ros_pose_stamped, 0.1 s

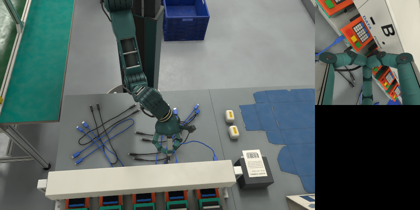R 501 380 172, 57 27 -78, 72 -62 31, 1, tips 0 -10 137, 5 3 134, -9 5 137. Base. Camera 853 427 1086, -50 -15 -85, -35 94 4
pose: {position: {x: 0.5012, y: 0.3798, z: 0.1725}, orientation: {x: 0.835, y: 0.437, z: 0.333, w: 0.014}}
gripper: {position: 0.0010}
thumb: {thumb_x: 0.0000, thumb_y: -0.0098, thumb_z: 0.1373}
index: {index_x: 0.0052, index_y: 0.0030, index_z: 0.1341}
middle: {middle_x: -0.0092, middle_y: 0.0053, middle_z: 0.1374}
base: {forward: 0.0000, left: 0.0000, turn_left: 0.000}

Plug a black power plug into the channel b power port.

pose: {position: {x: 0.5037, y: 0.3837, z: 0.1753}, orientation: {x: 0.832, y: 0.444, z: 0.333, w: 0.011}}
gripper: {position: 0.0000}
thumb: {thumb_x: 0.0000, thumb_y: -0.0028, thumb_z: 0.1329}
index: {index_x: 0.0011, index_y: 0.0010, index_z: 0.1317}
middle: {middle_x: -0.0002, middle_y: 0.0003, middle_z: 0.1304}
